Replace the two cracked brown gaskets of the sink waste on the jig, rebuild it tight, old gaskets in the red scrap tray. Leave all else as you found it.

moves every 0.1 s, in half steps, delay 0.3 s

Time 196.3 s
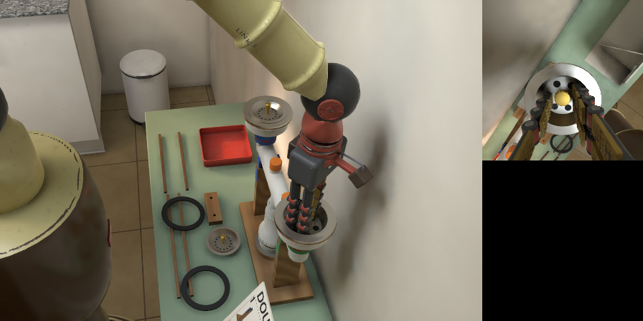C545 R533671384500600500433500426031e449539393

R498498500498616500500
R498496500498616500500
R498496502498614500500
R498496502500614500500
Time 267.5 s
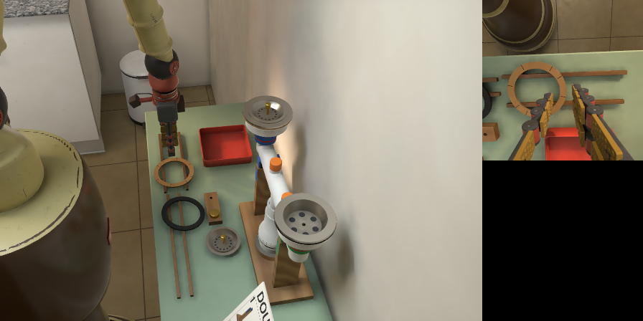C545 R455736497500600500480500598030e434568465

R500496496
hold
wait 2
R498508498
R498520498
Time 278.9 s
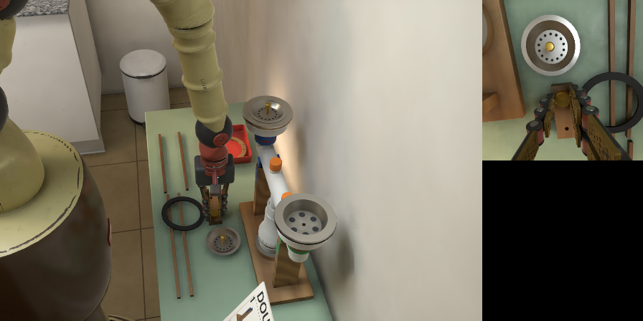C545 R489744445500600500401500487022e463573433

hold
hold
hold
R498486498
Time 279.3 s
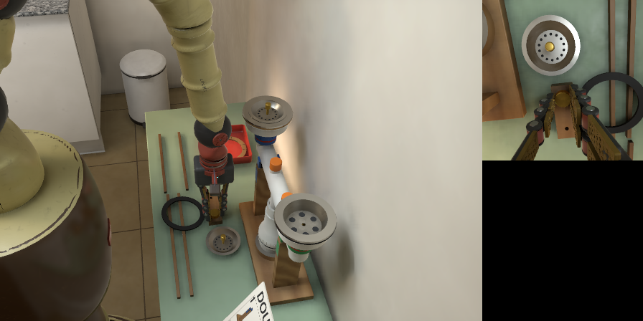C545 R489744445501600500401501487022e463573433

R498472498
R500448496
R503428490502498500500
R511410477502492502500
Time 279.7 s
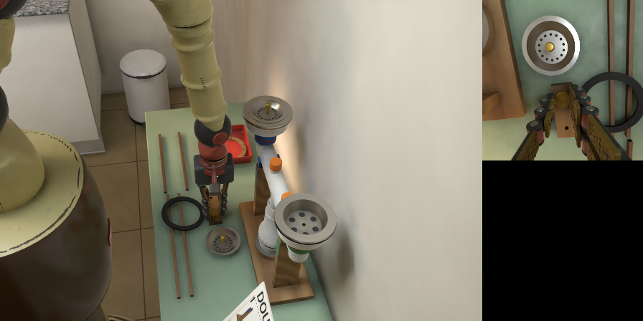C545 R489742445501600500401501487022e463573433

R516402464500488502500
R524400452500484502500
R529402445498482500500
R531406441498480502500
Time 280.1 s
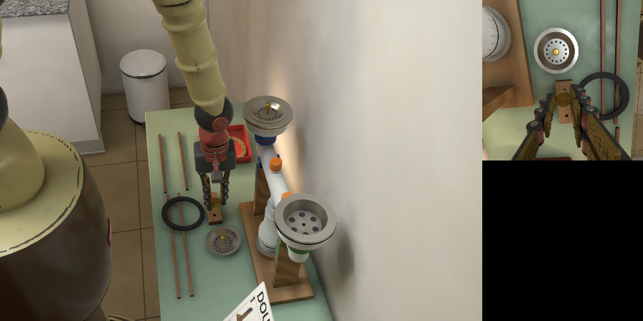C545 R490727442500600501401501484022e457562428

R533408439498478502500
R535408440500478500500
R535406440500478500500
R533406441498478502500
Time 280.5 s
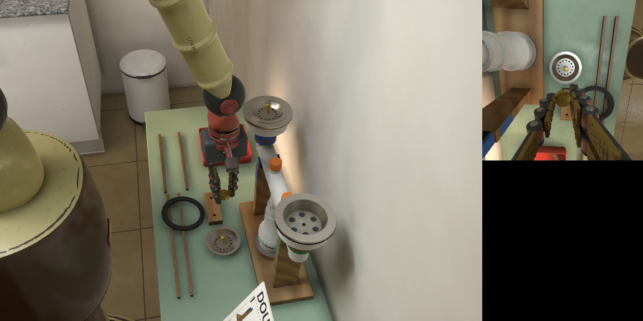C545 R496708431500600501404500471022e449548418

R533406441498478502500
R531406441498478500500
R531404441498478500500
R533406441498478500500
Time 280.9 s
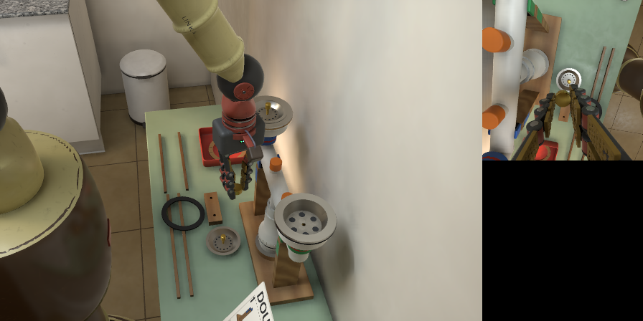C545 R503689420500600501410500457022e440538409

R537408440500476500500
R544416435500476502500
R552426432498476502500
R565444427498476500500
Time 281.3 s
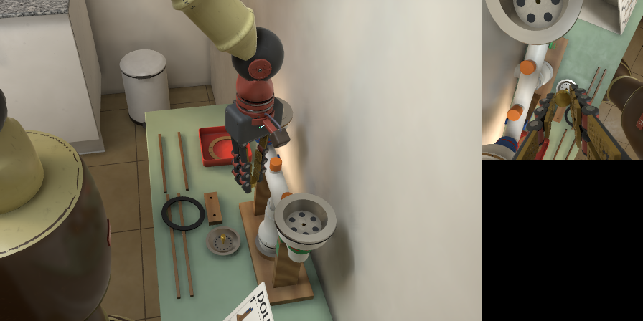C545 R510670408501600501418501443022e432531403

R573462428498476500500
R572488432500480500500
R565508443500484498500
R541530462498490498500
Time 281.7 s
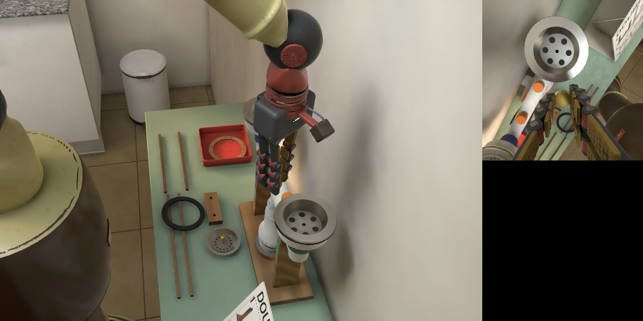C545 R520658396500600500427500432022e433529398

R518540482498494498500
R500540496
R496528502
R496514502
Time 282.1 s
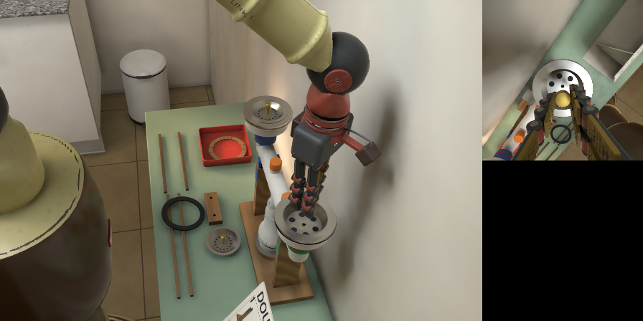C545 R534660384499600500436500423022e444534393

hold
hold
hold
hold
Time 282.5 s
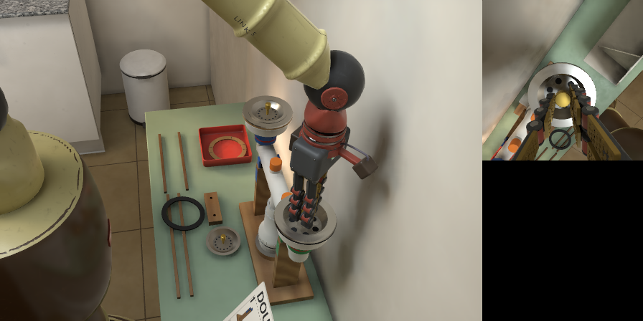C545 R534666384500600500436500423022e447537393

R496496502
R496496504
hold
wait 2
R498506500
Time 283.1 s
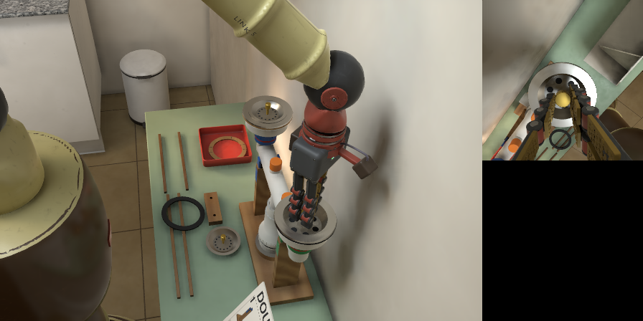C545 R534666384500600500436500423022e447537393

R498516500
R496522500
R498518500
hold
R496500502
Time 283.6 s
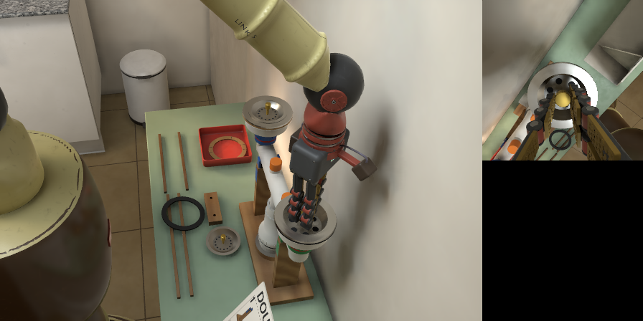C545 R534668384500600500436500423022e448538393

hold
hold
R498500500
R496502502500508500500
